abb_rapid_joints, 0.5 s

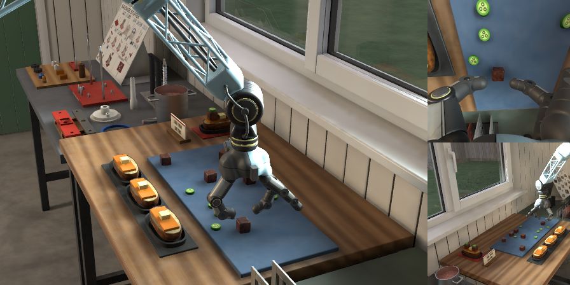R joints 11 56 -13 85 17 40 -21, 788 -252 57, 2 0 -100, 99 -17 2, 42, tips 0 -34 158, 30 125 157, 0 31 160, -30 124 157. Torso joints 574. Base. Camera 126 -1288 800, 44 79 -42, 87 -49 0
MoveAbsJ [11.0,56.3,-12.6,84.7,16.9,39.6,-21.2], vmax, fine, tool0;
g_MoveTo 41.6;
Set_thumb [0.0,-33.8,157.6];
Set_index [30.3,125.0,156.6];
Set_middle [0.0,31.1,160.2];
Set_ring [-30.3,124.3,157.0];
Set_torso [573.9];
Set_base [0.0,0.0,0.0];

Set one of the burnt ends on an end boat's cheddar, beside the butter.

MoveAbsJ [11.3,58.9,-11.9,84.1,17.2,37.5,-21.3], vmax, fine, tool0;
g_MoveTo 31.2;
Set_thumb [0.0,-27.8,157.6];
Set_index [30.3,125.7,156.3];
Set_middle [0.0,26.0,160.2];
Set_ring [-30.3,123.9,157.3];
Set_base [-0.1,0.0,0.0];
